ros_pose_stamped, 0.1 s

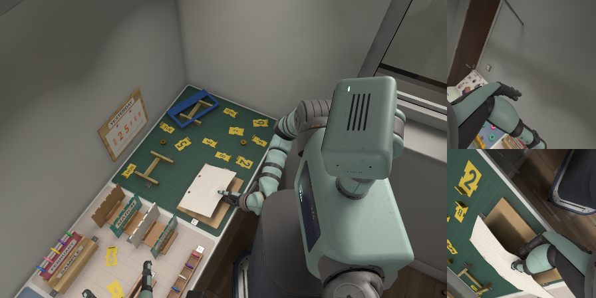R 280 -230 54, 87 -49 -10, -9 4 -100, 0, tips 13 33 105, 20 43 106, 5 43 106. L 451 203 627, 44 -85 -28, -89 -45 -1, 81, tips 13 10 103, 18 -89 104, 3 -89 105. Base. Camera 286 329 1196, -1 -55 -83, -100 2 0
right_pose: {position: {x: 0.2802, y: -0.2305, z: 0.0544}, orientation: {x: -0.376, y: 0.638, z: -0.580, w: 0.339}}
right_gripper: {position: 0.0000}
right_thumb: {thumb_x: 0.0129, thumb_y: 0.0330, thumb_z: 0.1052}
right_index: {index_x: 0.0201, index_y: 0.0432, index_z: 0.1058}
right_middle: {middle_x: 0.0054, middle_y: 0.0432, middle_z: 0.1060}
left_pose: {position: {x: 0.4513, y: 0.2026, z: 0.6274}, orientation: {x: 0.680, y: -0.421, z: 0.514, w: 0.310}}
left_gripper: {position: 0.0806}
left_thumb: {thumb_x: 0.0127, thumb_y: 0.0103, thumb_z: 0.1033}
left_index: {index_x: 0.0178, index_y: -0.0890, index_z: 0.1043}
left_middle: {middle_x: 0.0034, middle_y: -0.0895, middle_z: 0.1053}
base: {forward: 0.0000, left: 0.0000, turn_left: 0.000}

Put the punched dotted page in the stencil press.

right_pose: {position: {x: 0.2786, y: -0.2307, z: 0.0492}, orientation: {x: -0.403, y: 0.678, z: -0.529, w: 0.313}}
right_thumb: {thumb_x: 0.0129, thumb_y: 0.0386, thumb_z: 0.1028}
right_index: {index_x: 0.0193, index_y: 0.0401, index_z: 0.1048}
right_middle: {middle_x: 0.0053, middle_y: 0.0405, middle_z: 0.1044}
left_pose: {position: {x: 0.4514, y: 0.2025, z: 0.6274}, orientation: {x: 0.680, y: -0.421, z: 0.513, w: 0.310}}
